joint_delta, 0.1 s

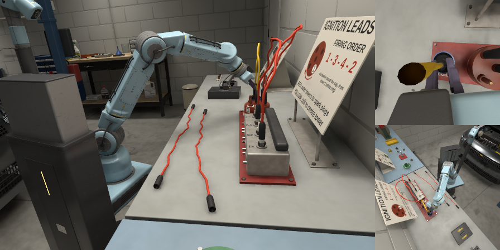R joints 65 29 29 83 -50 43 28, 495 -491 134, 34 -54 -77, -85 -53 0, 16. Torso joints 299. Base. Camera -602 -761 409, 81 46 -37, 46 -88 -9

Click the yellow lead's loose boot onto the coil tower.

R499498498503498494506510 B500500500
